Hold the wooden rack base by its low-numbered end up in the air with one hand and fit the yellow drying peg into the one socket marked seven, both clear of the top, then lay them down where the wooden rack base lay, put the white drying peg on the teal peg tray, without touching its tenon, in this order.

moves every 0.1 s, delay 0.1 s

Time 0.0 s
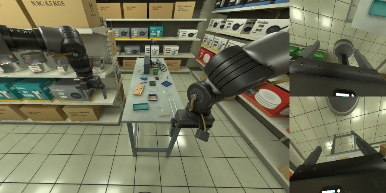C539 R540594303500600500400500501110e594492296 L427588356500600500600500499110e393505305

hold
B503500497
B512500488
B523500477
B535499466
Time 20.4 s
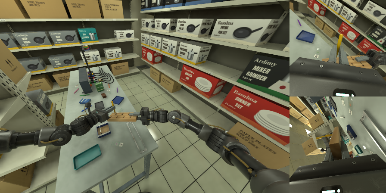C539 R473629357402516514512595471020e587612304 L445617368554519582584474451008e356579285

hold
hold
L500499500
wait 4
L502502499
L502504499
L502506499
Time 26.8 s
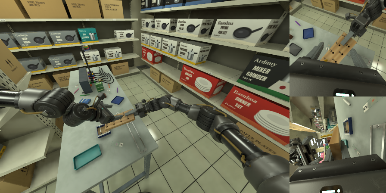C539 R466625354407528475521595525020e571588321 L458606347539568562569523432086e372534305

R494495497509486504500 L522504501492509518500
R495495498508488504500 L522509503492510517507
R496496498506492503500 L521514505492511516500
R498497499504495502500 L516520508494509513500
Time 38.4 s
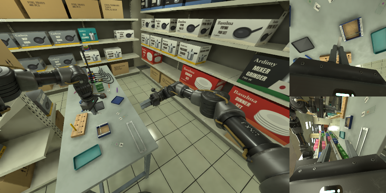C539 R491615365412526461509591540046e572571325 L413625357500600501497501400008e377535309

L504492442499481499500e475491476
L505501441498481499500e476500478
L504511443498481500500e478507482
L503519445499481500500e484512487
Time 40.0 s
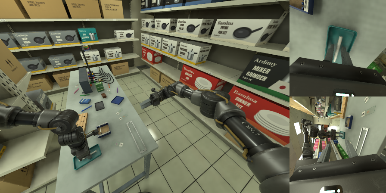C539 R491615365412526461509591540046e572571325 L416657306500600500556500417023e364558300

hold
L500489500
L500477500
L500464500
L501456499
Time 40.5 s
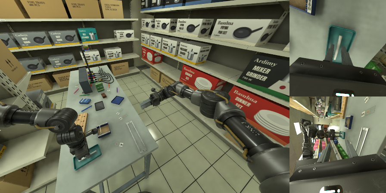C539 R491615365412526461509591540046e572571325 L416651306500600500556500417023e363552298

L500453499
L500456499
L500465500e498472493
L500476500e502476496
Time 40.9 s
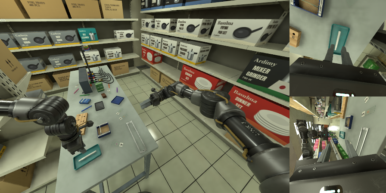C539 R491615365412526461509591540046e572571325 L416632306500600501556501417023e361540295

L500488500e502485498
hold
hold
hold
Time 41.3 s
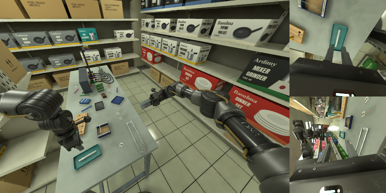C539 R491615365412526461509591540046e572571325 L416628306500600500556500417023e361536294

hold
hold
hold
hold
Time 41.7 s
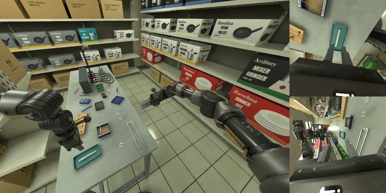C539 R491615365412526461509591540046e572571325 L416628306500600500556500417023e362536294

hold
hold
hold
hold
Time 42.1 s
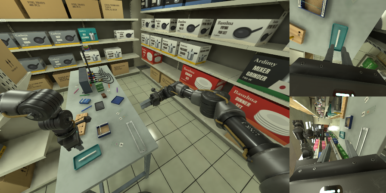C539 R491615365412526461509591540046e572571325 L416628306500600500556500417023e361536294

done
